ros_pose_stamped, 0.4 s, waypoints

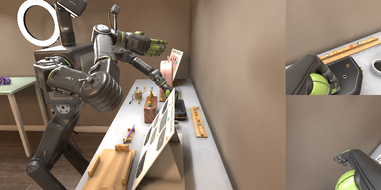R 408 -21 510, 45 89 -1, 82 -42 -38, 96, tips 15 -12 123, 21 106 124, 4 106 125, -13 107 122, -28 104 102. L 495 280 76, 3 -39 -92, -100 -1 -2, 0, tips 15 -38 126, 17 -48 125, 6 -43 71, -10 -41 63, -21 -39 57. Base. Camera 476 -871 577, -14 93 -35, 99 13 -5
right_pose: {position: {x: 0.4077, y: -0.0209, z: 0.5098}, orientation: {x: -0.667, y: -0.248, z: -0.517, w: 0.476}}
right_gripper: {position: 0.0960}
right_thumb: {thumb_x: 0.0149, thumb_y: -0.0120, thumb_z: 0.1231}
right_index: {index_x: 0.0211, index_y: 0.1056, index_z: 0.1242}
right_middle: {middle_x: 0.0039, middle_y: 0.1063, middle_z: 0.1253}
right_ring: {ring_x: -0.0125, ring_y: 0.1067, ring_z: 0.1216}
right_little: {little_x: -0.0282, little_y: 0.1044, little_z: 0.1022}
left_pose: {position: {x: 0.4949, y: 0.2796, z: 0.0759}, orientation: {x: 0.695, y: -0.691, z: 0.151, w: 0.132}}
left_gripper: {position: 0.0000}
left_thumb: {thumb_x: 0.0152, thumb_y: -0.0380, thumb_z: 0.1255}
left_index: {index_x: 0.0173, index_y: -0.0479, index_z: 0.1246}
left_middle: {middle_x: 0.0065, middle_y: -0.0433, middle_z: 0.0712}
left_ring: {ring_x: -0.0102, ring_y: -0.0405, ring_z: 0.0632}
left_little: {little_x: -0.0215, little_y: -0.0395, little_z: 0.0571}
base: {forward: 0.0000, left: 0.0000, turn_left: 0.000}

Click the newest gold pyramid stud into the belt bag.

right_pose: {position: {x: 0.4124, y: -0.0198, z: 0.5083}, orientation: {x: -0.668, y: -0.247, z: -0.516, w: 0.476}}
left_pose: {position: {x: 0.4934, y: 0.2810, z: 0.0795}, orientation: {x: 0.697, y: -0.690, z: 0.140, w: 0.136}}
left_thumb: {thumb_x: 0.0152, thumb_y: -0.0389, thumb_z: 0.1249}
left_index: {index_x: 0.0172, index_y: -0.0478, index_z: 0.1242}
left_middle: {middle_x: 0.0065, middle_y: -0.0434, middle_z: 0.0717}
left_ring: {ring_x: -0.0103, ring_y: -0.0406, ring_z: 0.0639}
left_little: {little_x: -0.0211, little_y: -0.0396, little_z: 0.0577}
base: {forward: 0.0000, left: -0.0001, turn_left: -0.001}
